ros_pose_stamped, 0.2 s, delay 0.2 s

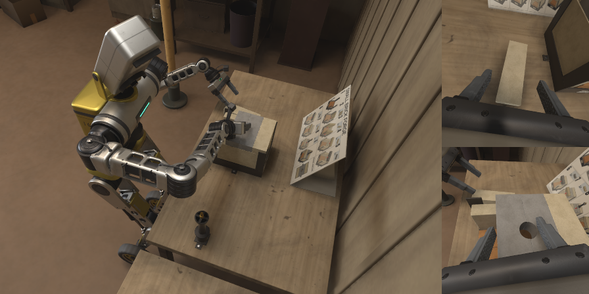R 420 199 192, 21 78 -59, 96 -4 29, 73. L 324 441 104, 74 -15 -65, -20 -98 0, 83. Base. Camera 583 -723 1193, -16 61 -78, 96 29 3
right_pose: {position: {x: 0.4199, y: 0.1986, z: 0.1922}, orientation: {x: -0.598, y: -0.660, z: -0.405, w: 0.206}}
right_gripper: {position: 0.0731}
left_pose: {position: {x: 0.3244, y: 0.4409, z: 0.1042}, orientation: {x: 0.904, y: -0.092, z: 0.416, w: 0.041}}
left_gripper: {position: 0.0827}
base: {forward: 0.0000, left: 0.0000, turn_left: 0.000}

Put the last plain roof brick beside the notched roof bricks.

right_pose: {position: {x: 0.4185, y: 0.1820, z: 0.2257}, orientation: {x: -0.628, y: -0.639, z: -0.370, w: 0.247}}
right_gripper: {position: 0.0735}
left_pose: {position: {x: 0.3585, y: 0.4346, z: 0.0666}, orientation: {x: 0.904, y: -0.092, z: 0.416, w: 0.041}}
